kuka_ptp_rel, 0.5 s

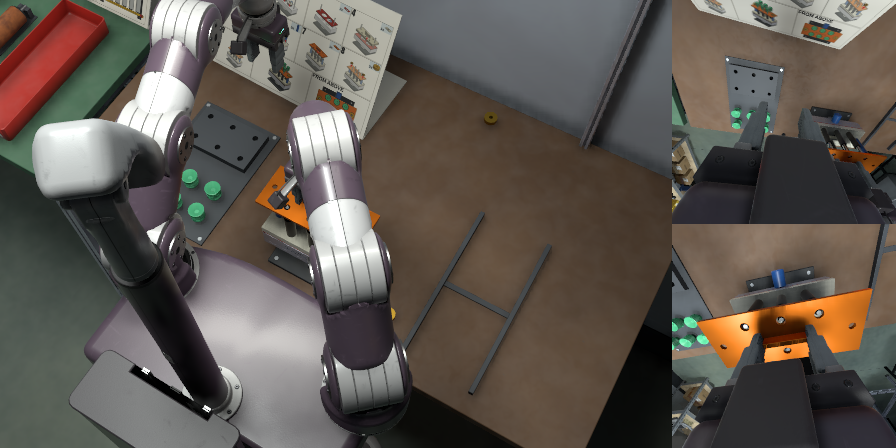R joints -43 33 28 88 0 30 43, 362 92 216, 0 0 -100, 0 -100 0, 60. L joints 15 44 16 65 0 55 -15, 550 322 290, 0 0 -100, 1 -100 0, 46. Torso joints 917. Base. Camera -238 -363 1573, 38 26 -89, 52 -85 -3

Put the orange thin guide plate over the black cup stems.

R: PTP_REL {A1 0.03, A2 1.76, A3 0.54, A4 -0.91, A5 0.00, A6 -1.39, A7 -0.02}
R: GRIP(49.5)
